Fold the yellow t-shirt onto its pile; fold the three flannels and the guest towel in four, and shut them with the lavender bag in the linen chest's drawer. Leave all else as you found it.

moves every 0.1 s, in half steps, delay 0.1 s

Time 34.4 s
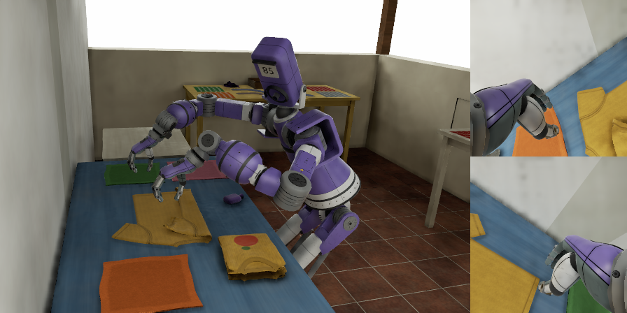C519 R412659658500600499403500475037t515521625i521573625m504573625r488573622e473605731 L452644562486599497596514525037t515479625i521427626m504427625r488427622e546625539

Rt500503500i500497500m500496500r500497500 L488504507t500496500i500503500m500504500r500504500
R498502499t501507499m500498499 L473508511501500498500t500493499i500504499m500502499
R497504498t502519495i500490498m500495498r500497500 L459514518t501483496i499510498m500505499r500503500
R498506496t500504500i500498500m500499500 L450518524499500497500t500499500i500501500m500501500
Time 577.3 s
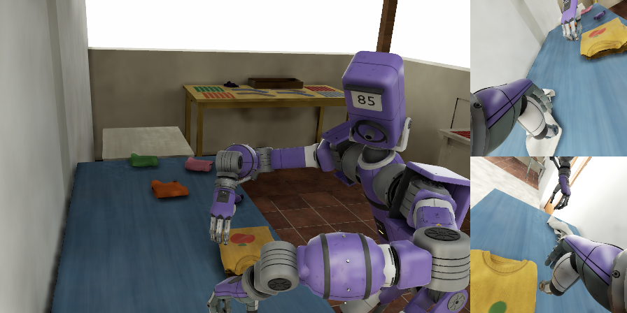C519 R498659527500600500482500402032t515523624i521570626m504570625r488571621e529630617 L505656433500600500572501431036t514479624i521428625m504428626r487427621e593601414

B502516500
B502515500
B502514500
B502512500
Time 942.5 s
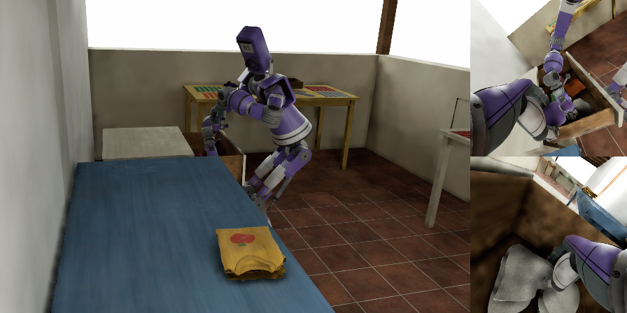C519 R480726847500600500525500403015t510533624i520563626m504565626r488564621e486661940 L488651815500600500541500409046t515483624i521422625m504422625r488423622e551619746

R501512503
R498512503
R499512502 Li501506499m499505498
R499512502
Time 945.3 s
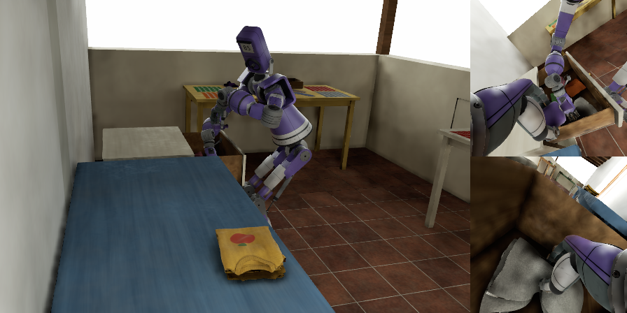C519 R480730847501600500526500403029t517524624i522569625m504569625r488570621e487662939 L488651815500600500541500409046t515483624i521422626m504422625r488423622e551619746

Rt500497500i500504500m500505500r500503500
Rt499496500i500505500m500505500r500503500
Rt499494500i500506500m500506500r500504500
Rt499495500i500505500m500505500r500503500
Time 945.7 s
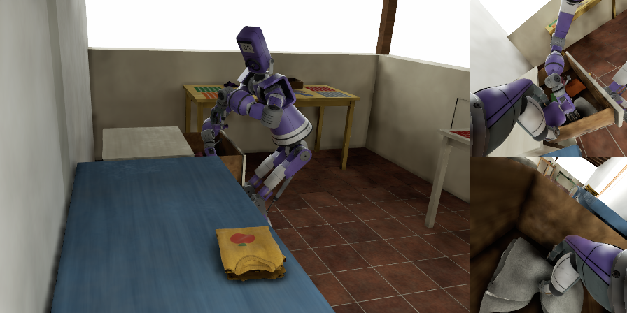C519 R480730848501600500525500403039t516520624i521575625m504575625r488573621e487662939 L488651815500600500541500409046t515483624i521422626m504422625r488423622e551619746

Rt499496500i499506500m500506500r500504500
Rm500505500r500504500
R500502500t499497500m500506500r500505500
Rm500501500
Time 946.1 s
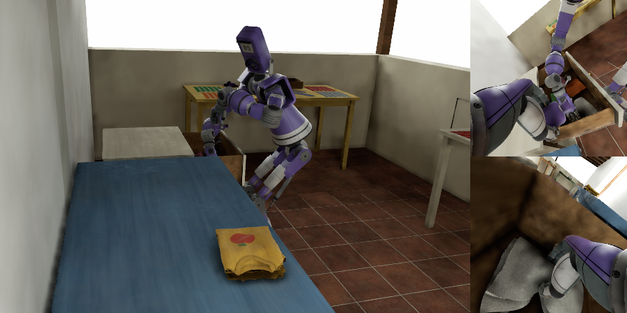C519 R480731848501600500525500403050t516516624i521580625m504582625r488578621e487662939 L488651815500600500541500409046t515483624i521422626m504422625r488423622e551619746

Rt500495500i500502500m500501500r500504500
Rr500503500
R500502500
Rr500502500
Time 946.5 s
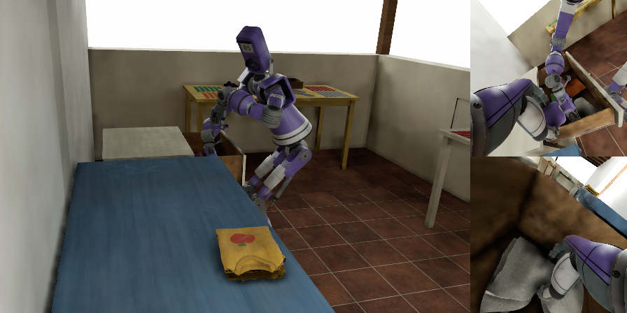C519 R480731848501600500525500403055t515512624i521582625m504582625r488582621e487662939 L488651815500600500541500409046t515483624i521422626m504422625r488423622e551619746

Rt500497500i500503500m500502500r500503500
hold
R500502500
hold
Rt500497500i500503500m500503500r500503500
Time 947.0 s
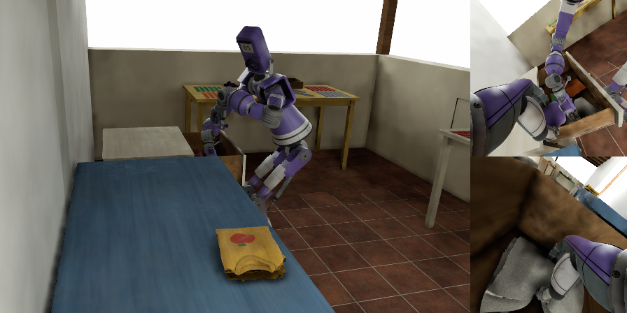C519 R480731848501600500525500403060t515509624i521585625m504584625r488585621e487662939 L488651815500600500541500409046t515483624i521422626m504422625r488423622e551619746

hold
R500502500
hold
R500502500t500497500i500503500m500503500r500503500
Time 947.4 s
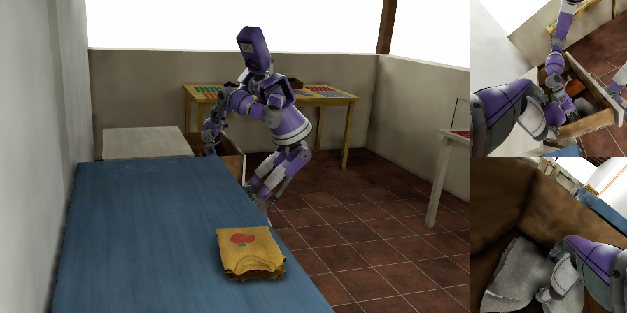C519 R480731848501600500525500403065t515507624i521587625m504587625r487587621e487663939 L488651815500600500541500409046t515483624i521422626m504422625r488423622e551619746

hold
R500502500
hold
R500502500
R500502500
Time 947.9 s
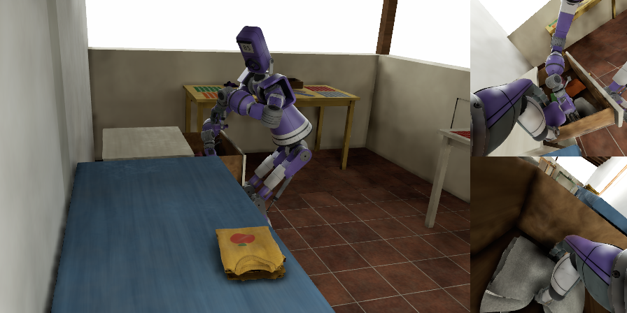C519 R480732848501600500525500403070t515504624i521590625m504589625r487590621e487663939 L488651815500600500541500409046t515483624i521422626m504422625r488423622e551619746

R500502500t500497500i500502500m500503500r500503500
R500502500
R500502500r500502500
R500502500 Lt501487498m500505498
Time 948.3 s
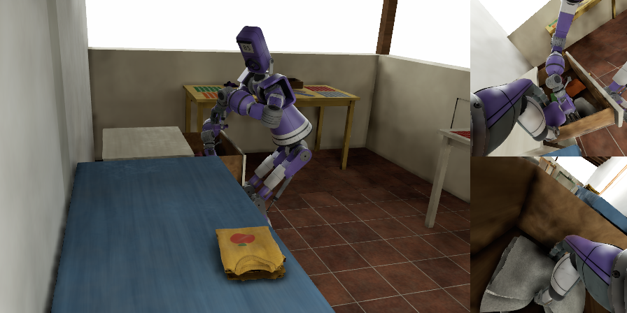C519 R480732848501600500525500403075t515502624i521592625m504592625r487593621e487663939 L488651815500600500541500409046t515483624i521422626m504422625r488423622e551619746

R500502500
R500502500
R500502500
R500502500
hold
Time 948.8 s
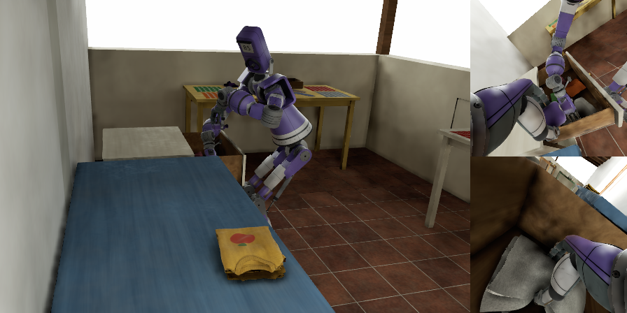C519 R480733848501600500525500403075t515501624i521592625m504592625r487593621e488663939 L488651815500600500541500409045t516483624i521422626m504422624r488423622e551619746

hold
Rm500501501
hold
R500498500
R500494500502500501500
R500486500
R500480500
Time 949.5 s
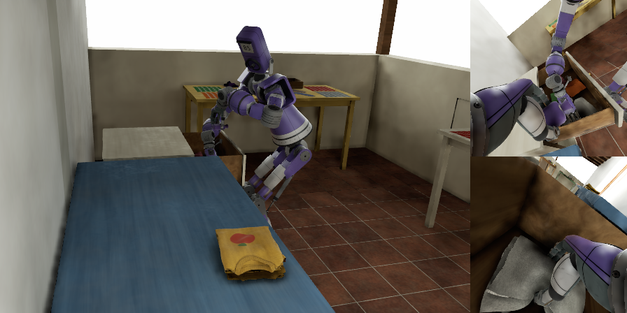C519 R481731848500600501526500403076t515501624i521592625m504593626r487593621e487663939 L488651815500600500541500409045t516483624i521422626m504422624r488423622e551619746

R500476500499500502500
R500472500 Lt499487498m500504499
R502464501
R502456504
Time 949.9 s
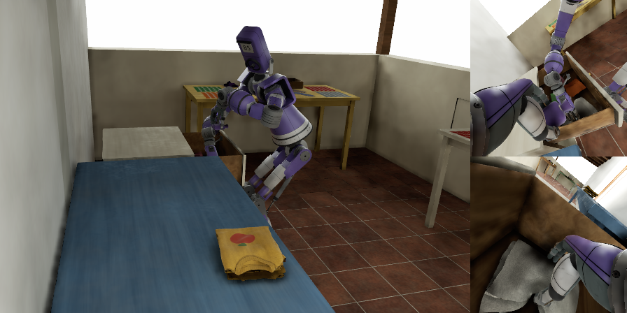C519 R481725848499600500525500403076t515501624i521592625m504593626r487593621e486661941 L488651815500600500541500409046t515483624i521422626m504422624r488423622e551619746

R502444508
R502438511
R500434514
R495434518
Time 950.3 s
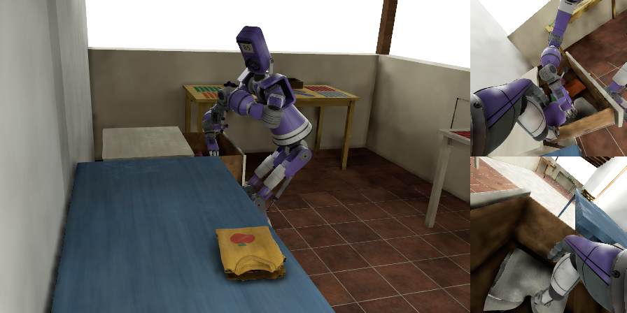C519 R481713850499600500525500403076t515501624i521592625m504593626r487593621e484657945 L488651815500600500541500409046t515483624i521422626m504422624r488423622e551619746

R491432525
R490434529
R486428536
R482426541
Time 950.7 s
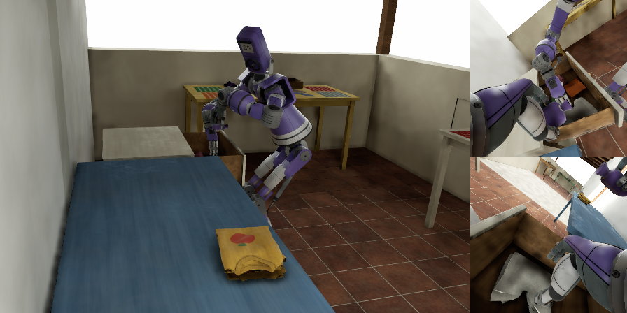C519 R479698856499600500525500403076t515501624i521592625m504593626r487593621e482650952 L488651815500600500541500409046t515483624i521422626m504422624r488423622e551619746

R487450530
R495480511
hold
hold
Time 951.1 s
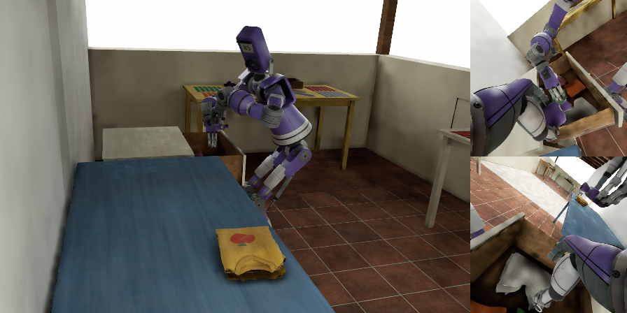C519 R477691860499600500526500403076t515501624i521592625m504593626r487593621e482646955 L488651815500600500541500409046t515483624i521422626m504422624r488423622e551619746

hold
Rt500497500i500505499m500501499
Rt500486498i500517495m500510497r500505499
Rt499474493i500527489m500521493r500518495
Rt500469485i500528485m500530487r500525491
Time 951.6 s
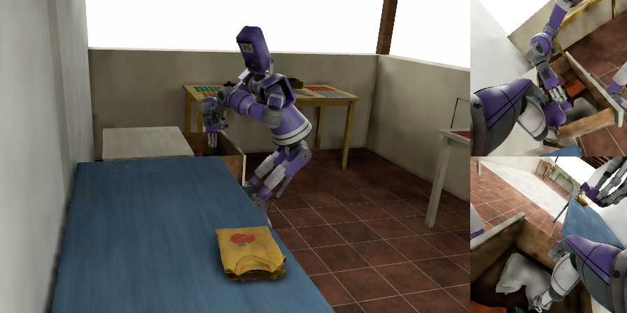C519 R477691860499600500526500403096t515488622i521608620m504603623r487599620e482646955 L488651815500600500541500409046t515483624i521422626m504422624r488423622e551619746

Rt501476484i500522486m500527486r500531485
Rt498487489
Rt500495495r500512492
Rt500499498
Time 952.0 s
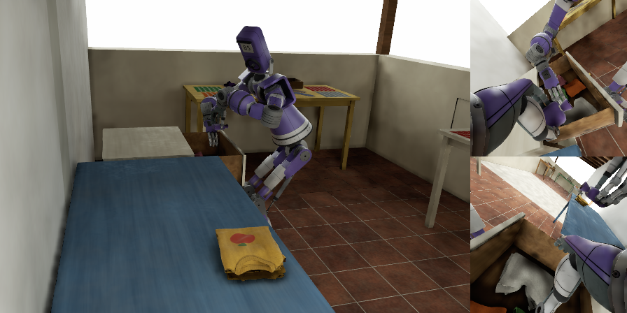C519 R477691860499600500526500403096t514464607i521629607m504629609r487630606e482646955 L488651815500600500541500409046t515483624i521422626m504422624r488423622e551619746

Rt501502502i500499502m500498502r500498502
R499502502500504500500t500507506i500493506m500492506r500491507
R496504502500508500500t500512510i500488510m500488510r500488510
R495506504500514500500t500511508i500487510m500488509r500488509
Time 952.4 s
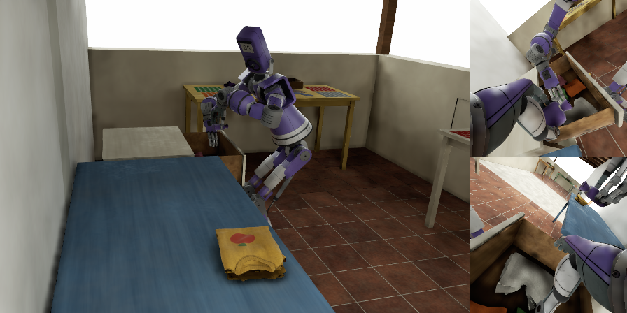C519 R477691860500600500524500403096t515468611i521626611m504625613r487625610e482646955 L488651815500600500541500409046t515483624i521422626m504422624r488423622e551619746

R495508504500520500500t500508505i500488508m500488508r500488508e505498511
R495512504500524500500t500505502i500489507r500494504
R495514504500526500500t500503502i500495503m500495503r500495503
R495514504500528500500t500504502i500495503m500496502r500496502
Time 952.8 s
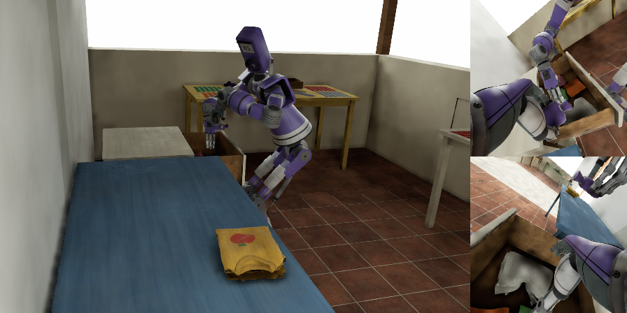C519 R476694861500600500506500400096t515479618i521610622m504611623r487612619e484646958 L488651815500600500541500409046t515483624i521422626m504422624r488423622e551619746

R495514504500528500500t500505503
R495514504500528500500t500503501i500495502
R496514502500528500500t500497498i500499500
R496516502500528500500t500504501i500498501
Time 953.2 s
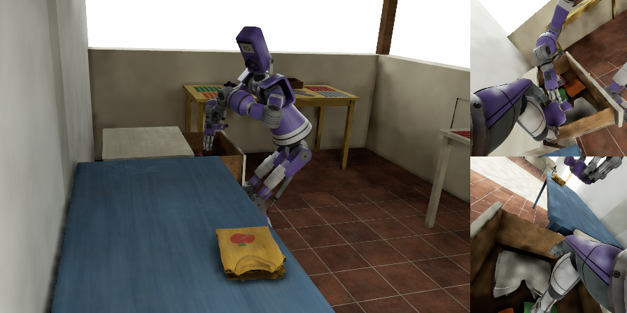C519 R475696862500600500488500401096t515484621i521606624m504608624r487609620e486648959 L488651815500600500541500409046t515483624i521422626m504422624r488423622e551619746

R497516501500526500500t500515504i500493502m500496501
R497518501500528500500t501528506i500485504m500492501
R497516501500528500500t500496499i500503499m500501500
R497516501500528500500t500489498i500508498m500503500r500499501
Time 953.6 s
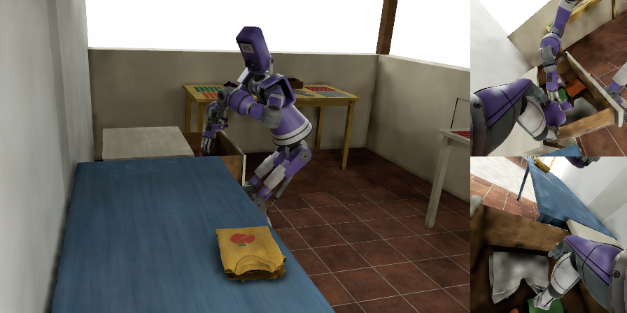C519 R474700862500600500468500405084t515501625i521597626m504603625r487609620e490652959 L488651815500600500541500409046t515483624i521422626m504422624r488423622e551619746

R500518500500528500500i500510497m500505500r500500501
R500520500502528501500m500502500r500501500
R500518500501526503500r500500499
R500520500499528502500
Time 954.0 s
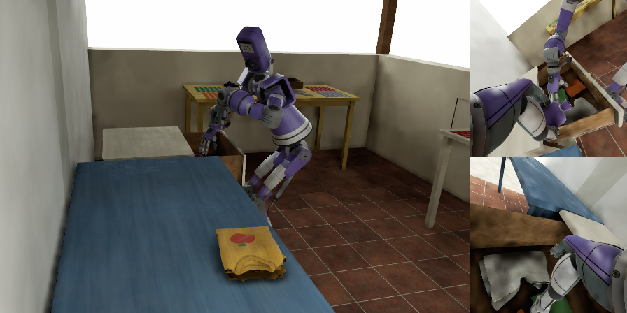C519 R474704862500600501449501414096t515486622i521605624m504608625r487609621e494658958 L488651815500600500541500409046t515483624i521422626m504422624r488423622e551619746

R501520498500528500500
R501520498500528500500
R502520497500528500500
R502522497502528501500
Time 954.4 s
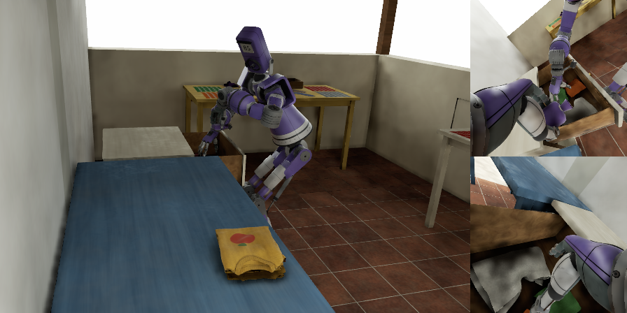C519 R474708862500600500433500426096t515485622i521605624m504608625r487608620e499663955 L488651815500600500541500409046t515483624i521422626m504422624r488423622e551619746

R503522495502526501500
R504522493500526500500e520522477
R503524492500528500500e521522476
R504524493500528500500e523524472
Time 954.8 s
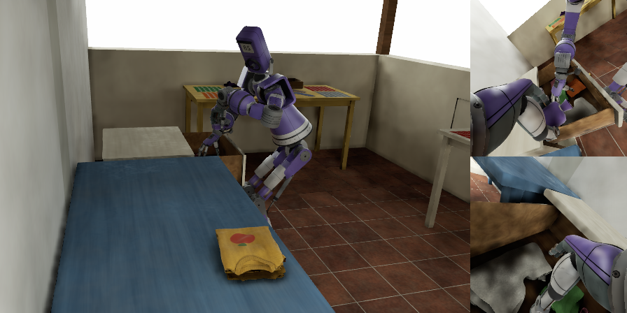C519 R475713860501600500418501443096t515485622i521605624m504608625r487608620e505670949 L488651815500600499541500409046t515483624i521422626m504422624r488423622e551619746

R504524493502528501500e525526473
R504524493500526500500
R504522493500522500500
R503516495500518500500
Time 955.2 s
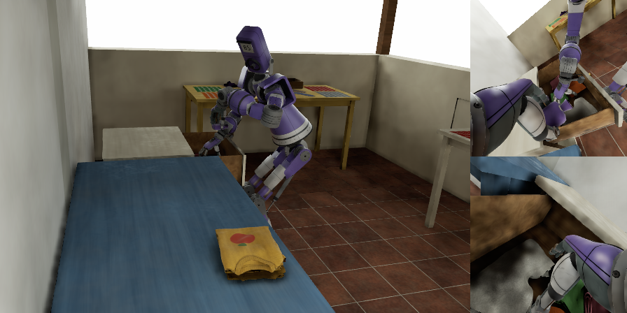C519 R476718859501600500408501460096t515485622i521605624m504608625r487608620e510675944 L488651815500600500541500409046t515483624i521422626m504422624r488423622e551619746

R503512495502514501500
R502506497502508501500
Lt498487498i501506499m500504500
hold
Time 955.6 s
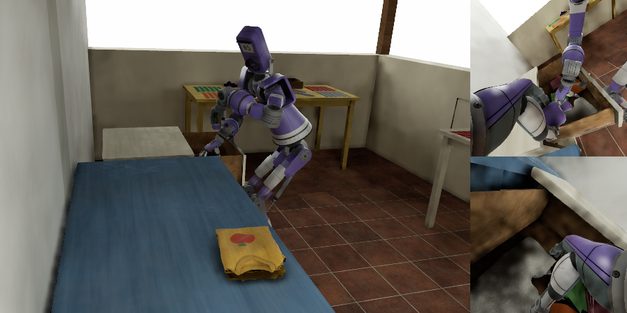C519 R476720858500600501406501466096t515485622i521606624m504608625r487608620e512677941 L488651815500600500541500409046t515483624i521422626m504422625r488423622e551619746

hold
Re487494506
Re456478509
Re431464510
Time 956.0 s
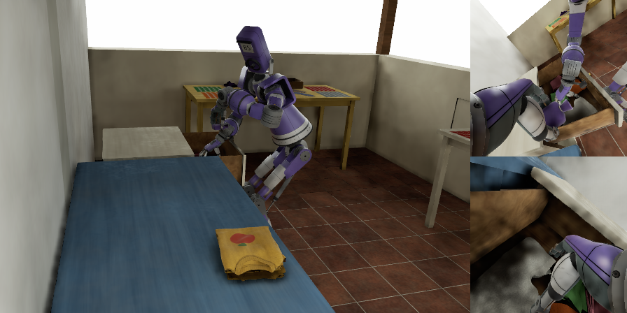C519 R476720858500600501406500466096t515485622i521606624m504608625r487608620e508675942 L488651815500600500541500409046t514483624i521422625m504422625r488422622e551619746

Re422458506
R500502500498500499500e425456501 Lt501487498
Re430452494
Re431450488
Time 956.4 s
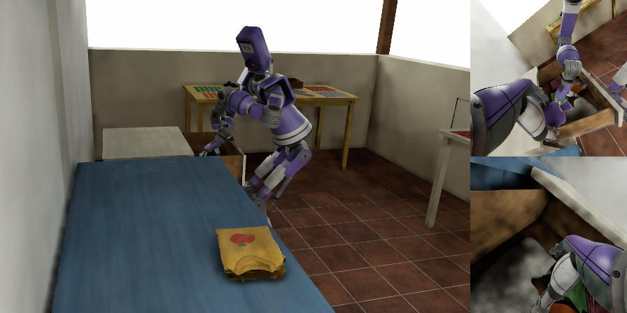C519 R476720858500600500406500466096t515485622i521606624m504608625r487608620e492665942 L488651815500600499541500409046t514483624i521422625m504422625r488422622e551619746

Re433448482
Re438448478
Re441444470
Re442442464
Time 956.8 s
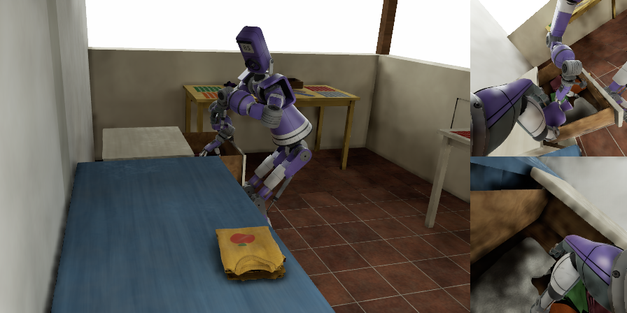C519 R476720858500600500406500466096t515485622i521606624m504608625r487608620e479654938 L488651815500600499541500409046t515483624i521422625m504422625r488422622e551619746

Re446440459
Re451440455
Re455438448
Re461436443
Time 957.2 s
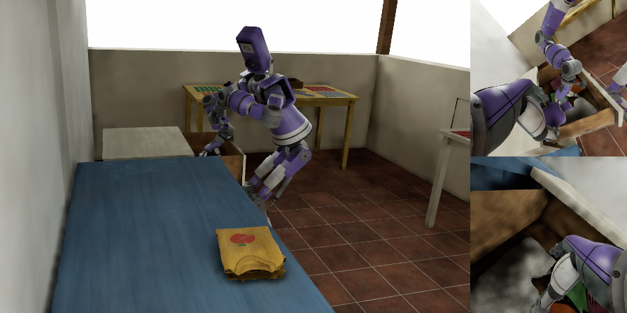C519 R476720858500600500406500466096t515485622i521606624m504608625r487608620e468641929 L488651815500600499541500409046t515483624i521422625m504422625r488422622e551619746

Re476456457
R498498499
hold
hold
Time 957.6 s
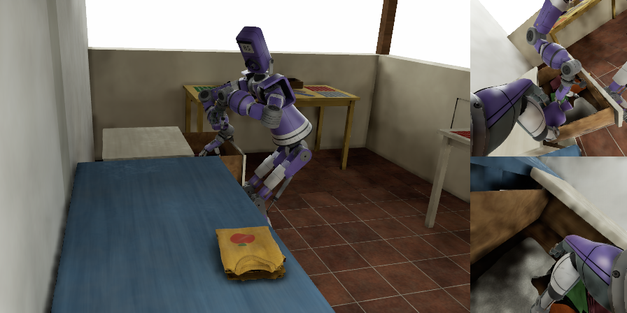C519 R476720858500600500406500466096t515485622i521606624m504608625r487608620e465636923 L488651815500600500541500409046t515483624i521422625m504422625r488422622e551619746

hold
R503510499t500504502i500496502m500496501r500499501 Lt502487498i499506499
R504520498t500505502i500495501m500494501r500493501e511522505
R504524498r500490501e514530507
R503522499499500502500t500503501i500496500m500495500r500493501e513528506
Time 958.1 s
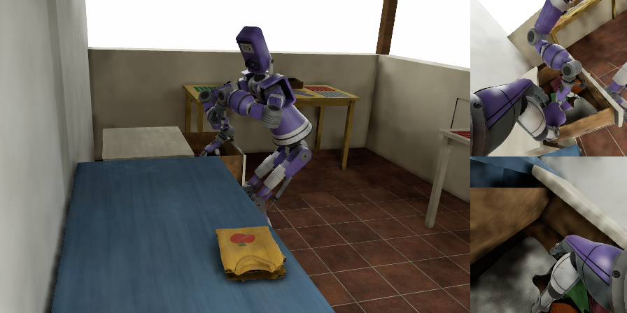C519 R476722858501600500406501466096t515488623i521602625m504605625r487606621e466638924 L488651815500600500541500409046t516483624i521422625m504422625r488423622e551619746

R503524499t500503501m500495500r500497500e512522501
R502520497t500504501i500499500m500501500r500499500e509516497
R502512497t500511502i500495501m500499500r500495500
Rt500501500i501500500m500498500r500500501 Lt499487498m501504499
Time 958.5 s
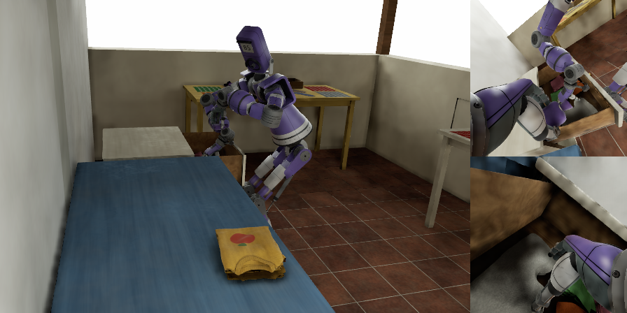C519 R477727858500600500406500466092t515492624i520598625m504600625r487599621e468642924 L488651815500600499541500409046t516483624i521422625m504422625r488423622e551619746

Rt500504501i500496501m500498500r500498500
Rt500515501i500490501m500494500r500496500
Rt501527501i500484501m500492500
Rt501522500
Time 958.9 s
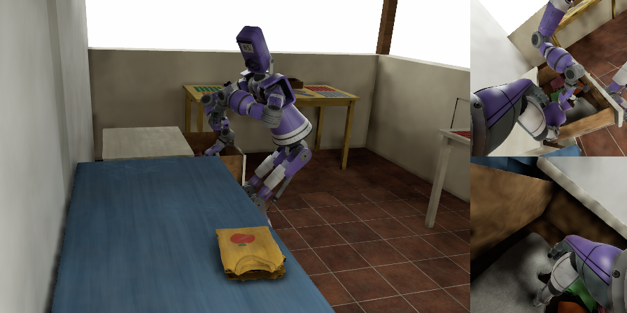C519 R477727857500600500406500466073t515505627i521590627m504596625r488594622e468643924 L488651815500600500541500409045t516483624i521422625m504422625r488423622e551619746

R499502502t500508499i500494499m500496500r500496500
Rt500497499m500497500r500493500
R500504500t500506497i500487498m500483499r500489500
R501504498t500505498i500489499m500485500r500486500
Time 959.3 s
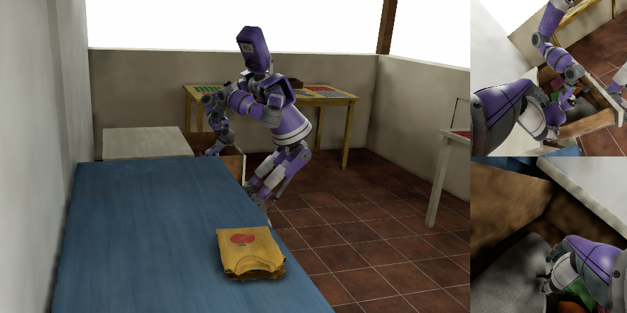C519 R477727858500600500406500466052t516518626i521580626m504589625r488588622e468643924 L488651815500600500541500409045t516483624i521422625m504422625r488423622e551619746

R501504498t500503498i500493499r500485500
R500504500i500498500m500496500r500487500
R500504500t499499500r500491500
R502504501t499499501
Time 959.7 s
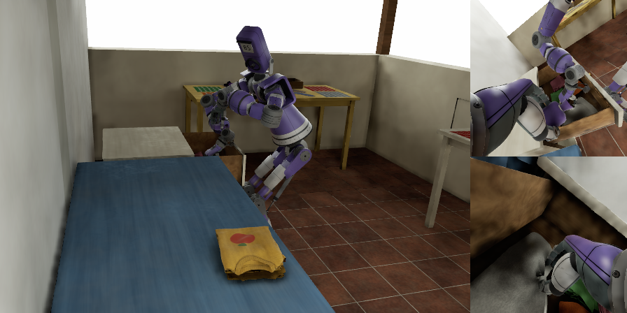C519 R477728857500600500406500466035t516523624i521571625m504575625r488572622e469643924 L488651815500600500541500409045t516483624i521422625m504422625r488423622e551619746

R502504501m500499500
R500504500i500499500m500499500r500499500
R500504500m500498500r500498500
R500504500i500498500
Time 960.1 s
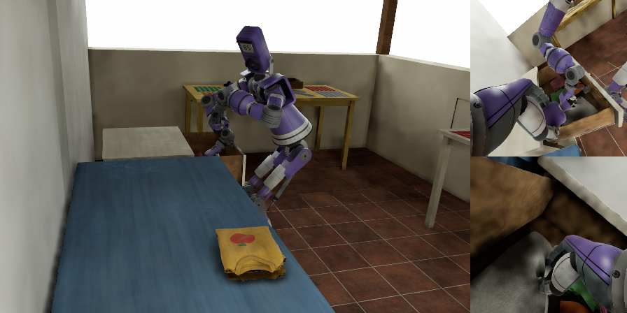C519 R477729858500600500406500466035t515522624i521570625m504574625r488568622e469644924 L488651815500600500541500409045t516483624i521422625m504422625r488423622e551619746

R500504500
R500504500t500501500m500499500r500499500
R500504500
R500504500m500499500r500499500
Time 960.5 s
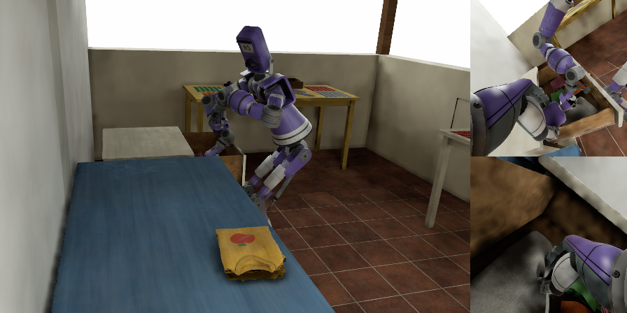C519 R477730857500600500406500466034t515522625i521569625m504572625r488566622e469644924 L488651815500600500541500409045t516483624i521422625m504422625r488423622e551619746

R500504500i500499500
R500504500r500499500
Rm500499500
R500502500t500501500i500499500
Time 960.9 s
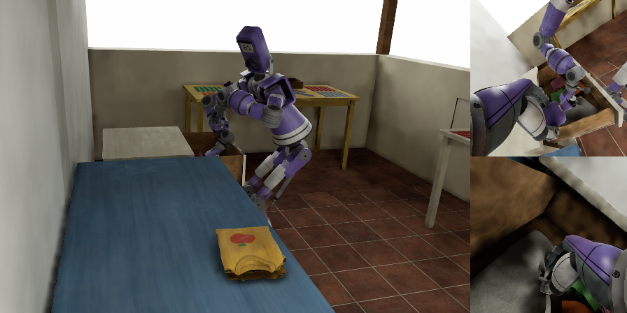C519 R477731857500600500406500466032t515522625i521568625m504571625r488565622e469645924 L488651815500600500541500409045t516483624i521422625m504422625r488423622e551619746

hold
Rr500499500
Ri500499500
Rt500501500
R500502500r500501500 Lt498487498i501506500m500504499
Rt500499500i500502500m500501500r500505500
R500502500i500504500r500508500
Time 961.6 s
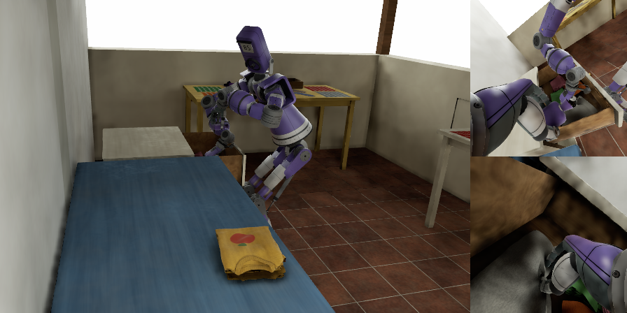C519 R477731857500600500406500466031t515523625i521568625m504571625r488564622e469645924 L488651815500600500541500409046t515483624i521422625m504422625r488423622e551619746

R500502500t500498500i500504500m500502500r500508500
Ri500504500
R500502500
hold
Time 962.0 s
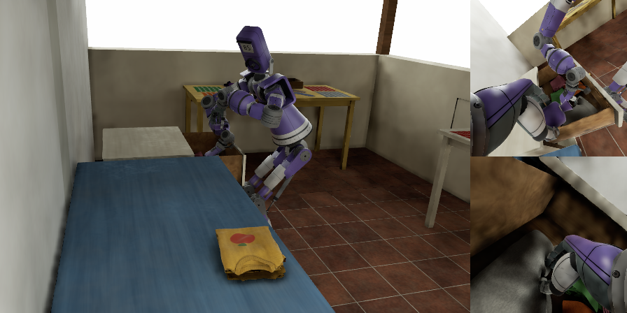C519 R477731857500600500406500466036t515522625i521572625m504573625r488573622e470645924 L488651815500600500541500409046t514483624i522422626m504422625r488423622e551619746

R500502500i501501500
R500502500t500499500 Lt501487498i499506499
R500502500
R500502500
Rt500498499i500502500r500501500
R500504500t500496499i500504500m500502500r500502500
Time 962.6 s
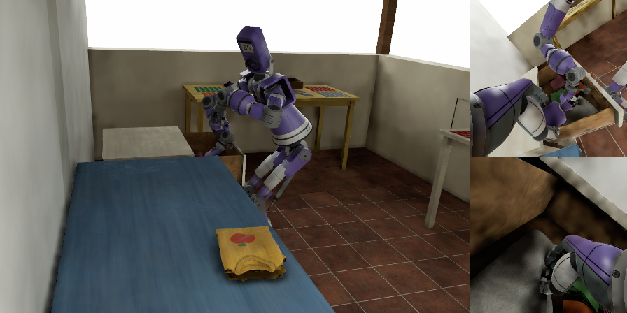C519 R477732857500600500406500466036t515521624i521573625m504573625r488573622e470645924 L488651815500600500541500409046t515483624i521422625m504422625r488423622e551619746

Rt500497500i500503500m500501500r500501500
Rt500493500i500506500m500504500r500504500
hold
Rt500494500i499505500m500503500
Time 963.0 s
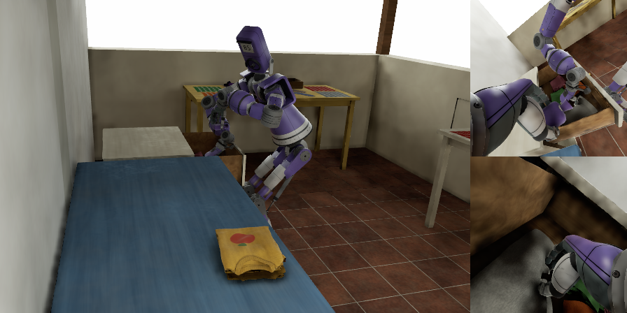C519 R477732857500600500406500466042t515518624i521576625m504574625r488575622e470646924 L488651815500600500541500409046t515483624i521422625m504422625r488423622e551619746

R500502500i499504500m500502500r500502500
Rt500495501i499505501m500503500r500503500
Rt500496501i500504501m500502500r500502500
R500502500t500494500i500506500m500504500r500504500
R500504500t500496500m500502500r500502500
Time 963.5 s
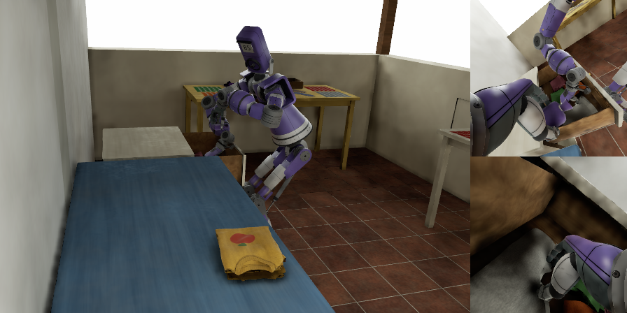C519 R477732857500600500406500466055t515511624i520582626m504580625r488580622e470646924 L488651815500600500541500409046t515483624i521422625m504422625r488423622e551619746

Rt500493500i501507500m500505500r500505500
Ri501506500
hold
Rt500495499i500505499m500503500r500503500
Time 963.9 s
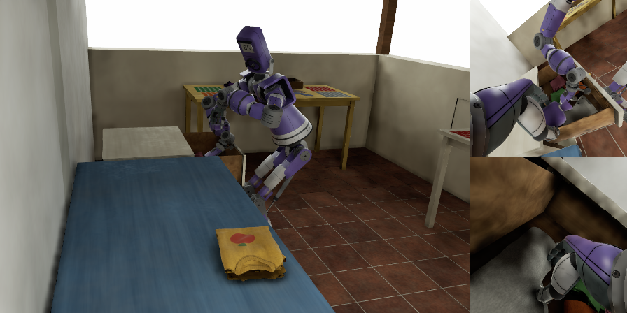C519 R477732857500600500406500466064t515506625i521587626m504585625r487585622e470646924 L488651815500600500541500409046t515483624i521422625m504422625r488423622e551619746

Rt500495499i500505499r500503500
Rt500495499m500503500r500503500
R500504500t500493500i500506500m500504500r500504500
Rt500495500i500504500m500502500r500501500
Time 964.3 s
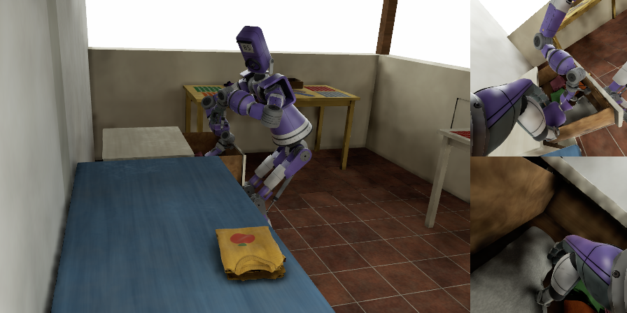C519 R477733857500600500406500466071t515503624i521591625m504588625r487589622e470646924 L488651815500600500541500409046t515483624i521422625m504422625r488423622e551619746

R500502500t500492500i500507500m500504500r500504500
Ri500506500
Rm500503500
Rt500495499i500504499m500503500r500503500
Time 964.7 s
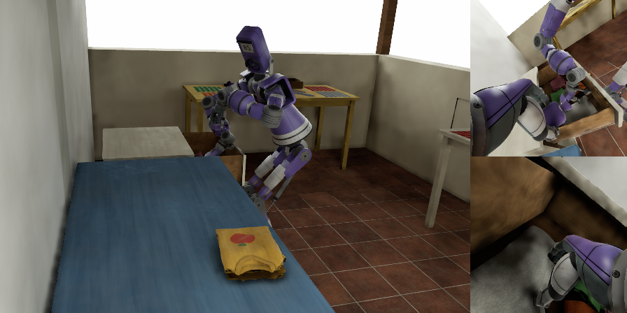C519 R477733857500600500406500466082t515498624i521597625m504592625r487593622e470646924 L488651815500600500541500409046t515483624i521422625m504422625r488423622e551619746

Rt500495499m500503500r500503500
R500504500m500503500
Rt500494500i501505500m500505500r500504500
R502502501i501504500
Rm500504500
